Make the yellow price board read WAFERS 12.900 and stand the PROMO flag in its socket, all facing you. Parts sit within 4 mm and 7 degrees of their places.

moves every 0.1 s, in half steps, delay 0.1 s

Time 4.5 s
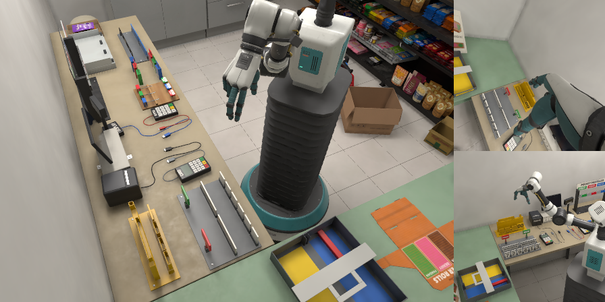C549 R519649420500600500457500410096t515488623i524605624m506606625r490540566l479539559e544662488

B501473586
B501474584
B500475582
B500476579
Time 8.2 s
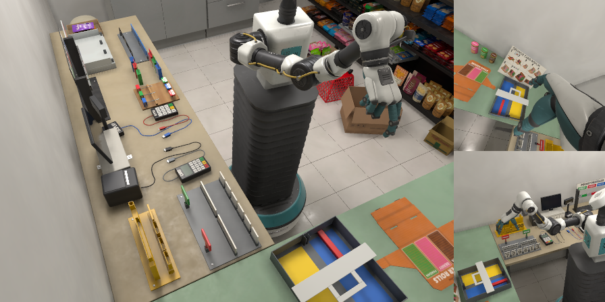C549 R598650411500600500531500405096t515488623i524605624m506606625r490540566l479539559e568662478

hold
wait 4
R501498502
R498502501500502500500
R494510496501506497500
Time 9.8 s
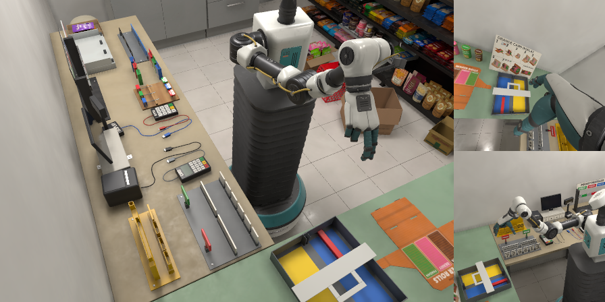C549 R588666402512599506501506400096t515488623i524605624m506606625r490540566l479539559e564678472

R440582474505544488500
R435588477505548488500
R425594479505550488500
R419598485506550490500
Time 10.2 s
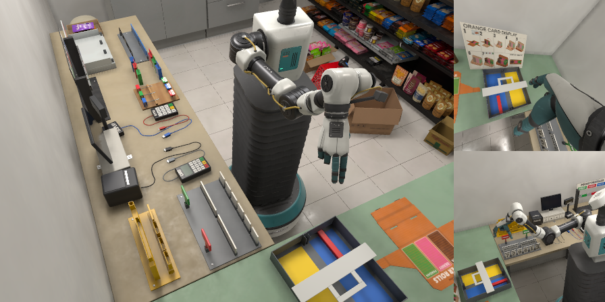C549 R575685396523597505470512405096t515488623i524605624m506606625r490540566l479539559e558695470

R411602491504550491500
R406602495500550491500
R400604501498548492500
R395600510497546495500
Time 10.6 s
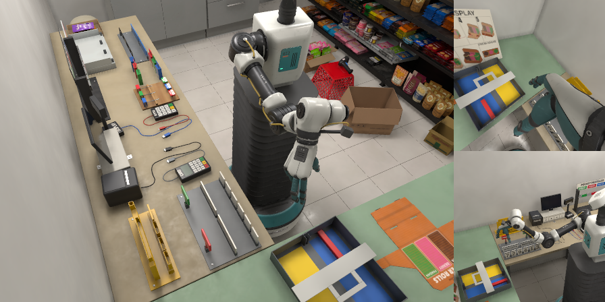C549 R553709393531595495436517425096t515488623i524605624m506606625r490540566l479539559e548714472

R390596517496544496500
R391588523494540496500
R392580529492536497500
R394572535491532500500
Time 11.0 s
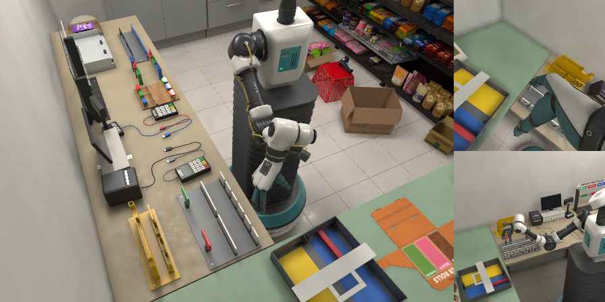C549 R530729397531593482417517446096t515488623i524605624m506606625r490540566l479539559e532733479

R398562542489528501500
R405552547487524502500
R412542553487522504500
R424532554487518504500
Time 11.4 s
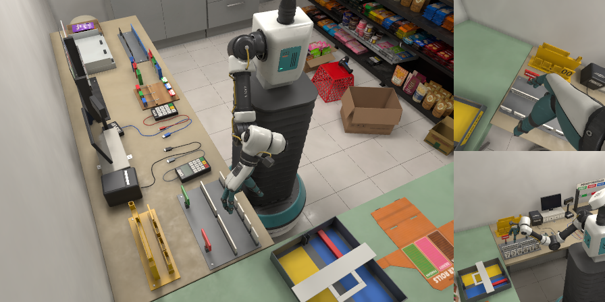C549 R511740404526592470410513459096t515488623i524605624m506606625r490540566l479539559e513747491

R433524554488516504500
R442516554489512505500
R451510554489508505500
R461506551489506505500
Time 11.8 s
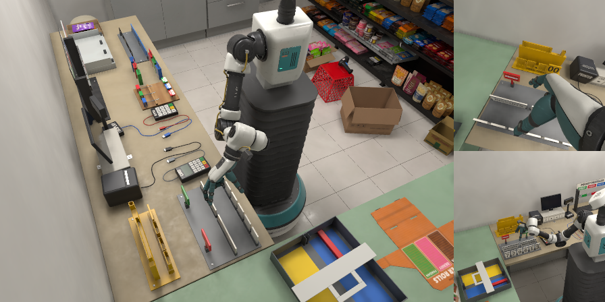C549 R497745415520589460405506468096t515488623i524605624m506606625r490540566l479539559e496752505

R470502548490504503500
R478500546492502502500
R484498544495500503500
R490496538495498503500
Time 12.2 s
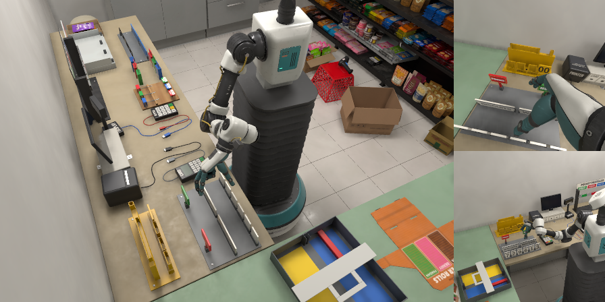C549 R490746425517587453405502470096t515488623i524605624m506606625r490540566l479539559e482752516

R496496533
R500496531496498502500
R503496528496496500500
R503496523
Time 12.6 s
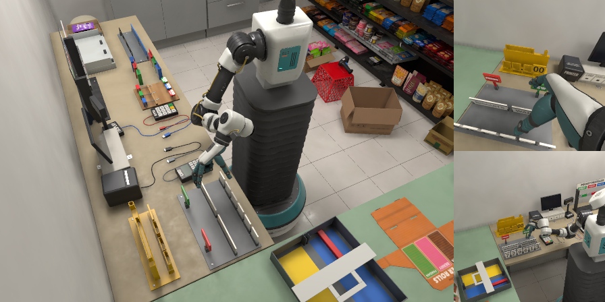C549 R489745431516585451405500469096t515488623i524605624m506606625r490540566l479539559e474749523

R503496519
R505496515500498500500
R507496510
hold
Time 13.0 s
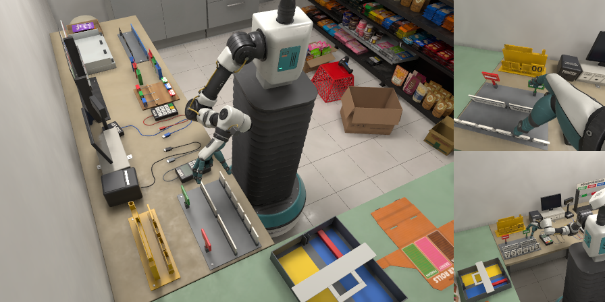C549 R489745435518585450406500467096t515488623i524605624m506606625r490540566l479539559e470747526

hold
hold
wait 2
R504496500
R507496501
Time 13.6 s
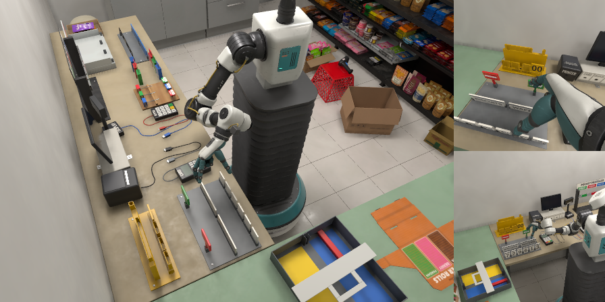C549 R490745435518585450406500467096t515488623i524605624m506606625r490540566l479539559e470747526

R507496501
hold
hold
R507506501t500502501i500497501m500498500
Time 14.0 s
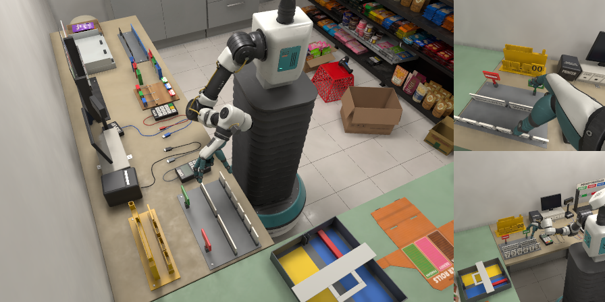C549 R490745435518585450406500467096t515488623i524605624m506606625r490540566l479539559e472748526

R510516502501498502500t500512501i500485501m500488500
R513522504t500511501m500488500
R513524504503498501500t500513500i500490499m500488500
R515526504503500501500t500512500i500490500m500488500
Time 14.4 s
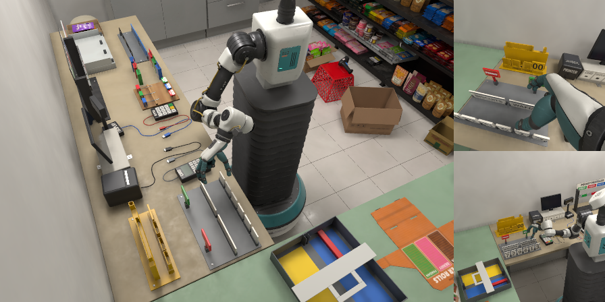C549 R492749436518585451406500466076t515501624i524590625m506593625r490540566l479539559e478752529

R513524503503500501500t500513500i500488500m500488500
R513524503t500514500i500488500m500488500
R513524503501498502500t500511500i500488500m500488500
R513522504t500510500i500488500m500488500
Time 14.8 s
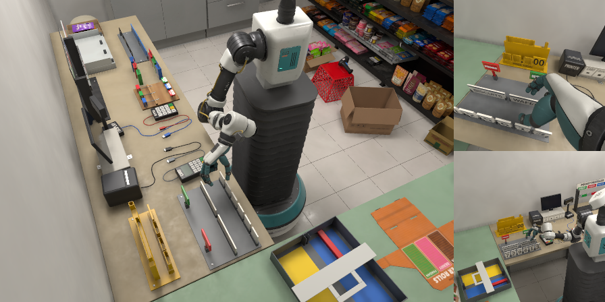C549 R494756436518586453406500465041t515518624i524573626m506575625r490540566l479539559e485756532

R511518504503500501500t500509500i500489500m500488500
R508510503t500509500i500494500m500495500
Rt500503500i500496500m500495500
Rt500504500m500496500
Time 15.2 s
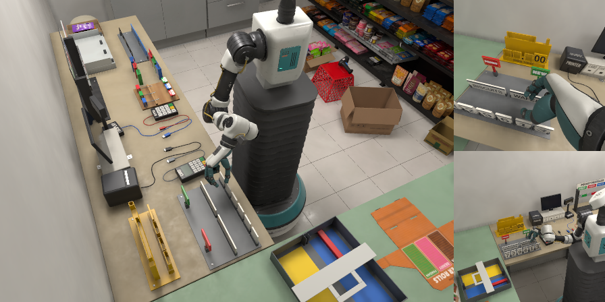C549 R495758437517587453406500465024t515527624i524564626m506566626r490540566l479539559e488758533

Rt500502499m500498499
Rt500508498i499496499m500496498r500500498l500500499
Rt500502500i500499500m500498500r500501500l500499500
R506502504t500506499i500497499m500496499r500501499l500500499
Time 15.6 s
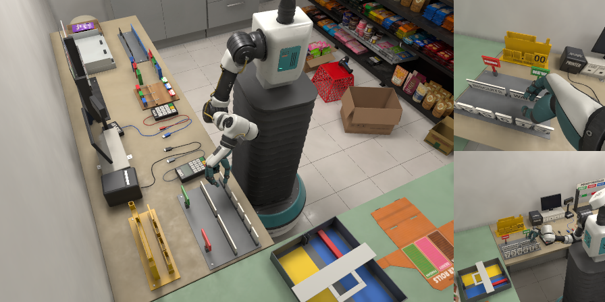C549 R495758437517587454406500465015t515532623i523561625m506562624r490540565l479539559e488758533

R515508508t501511497i499495498m500494498r500500497l500500497
R526518512t500498501i500502501m500502501r500500501l500500501
R535524516i501505501l500500502
R532530515t499498502i501498501m500498502
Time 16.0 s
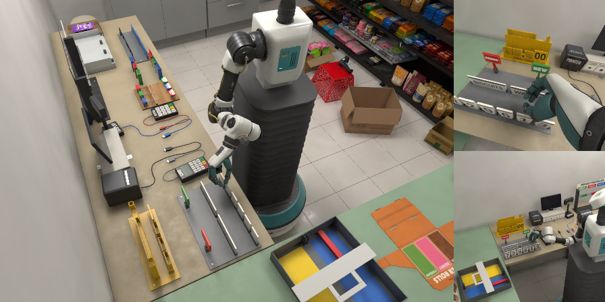C549 R499762439517587454406500465014t515533624i523562625m506562625r490540566l479539559e498761538

R521532512m500496500
R510530506t500505500i500495500m500494500
R504526503t500505500i500495500m500495500
R503516501t500505500i500495500m500495500
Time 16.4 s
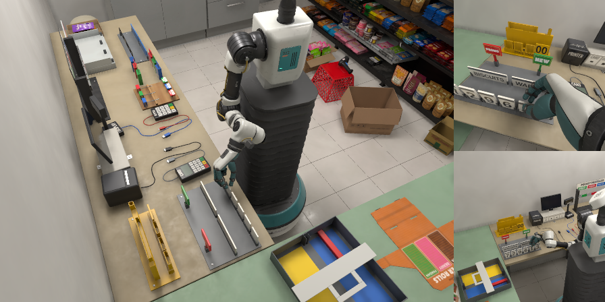C549 R502768441517587454406500465005t515537624i524556626m506556626r490541566l479539560e503762543

R502506499t500503500i500494500
Rt500504498i499498499m500498498
R502500499t501511496i498496498m500495497r500500498l500500498
Rt502517493i498494497m499493496r500500497l501500497
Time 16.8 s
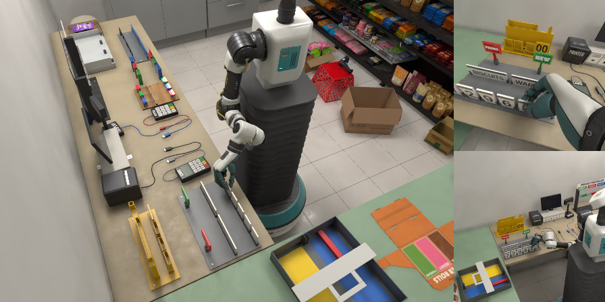C549 R502769440517587453406500465001t515538624i523554625m506555625r490541565l479539558e503762543

Rt502517494i498493497m499492497
R503498501m499491496r500500497l501501497
Rr500500497
Ri499492497l500500498
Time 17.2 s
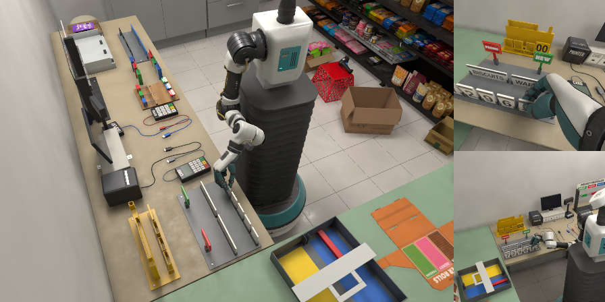C549 R502769440517587453406500465000t515539624i523554625m506555625r490540561l479540555e503762543

R503490501r500500497l500500498
R503474501
R502454499i498493497r500501497l500501498
R501438497
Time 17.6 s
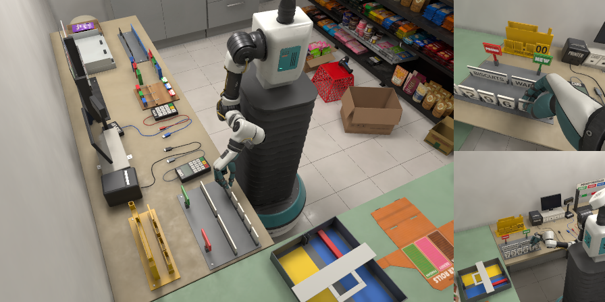C549 R502763440517587453406500465000t515539624i524554625m506554625r491541558l479541553e503762541

R496424487
R485414470m500492496r499501498l500501499
R470426448
R455452428
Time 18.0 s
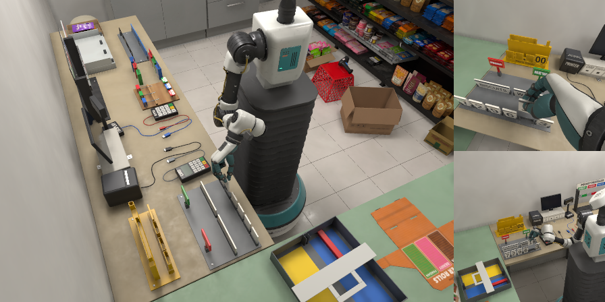C549 R499750435518587453406500465000t515539624i523554625m506554625r490542556l478542551e496759526

R446474415
R445488411
R446492409
R445494407
